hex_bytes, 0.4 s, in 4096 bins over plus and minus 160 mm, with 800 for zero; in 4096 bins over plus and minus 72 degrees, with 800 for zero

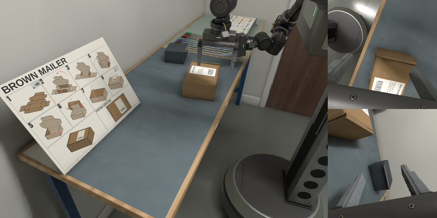R 289 454 1119, -99 16 -1, -17 -99 5, 70. L 190 377 785, 0 100 0, -97 0 26, 110. Base. Camera 566, -1 60 80, 100 1 0

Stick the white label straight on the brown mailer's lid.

8008008008008008005C48057FE7FD800800800003800800800
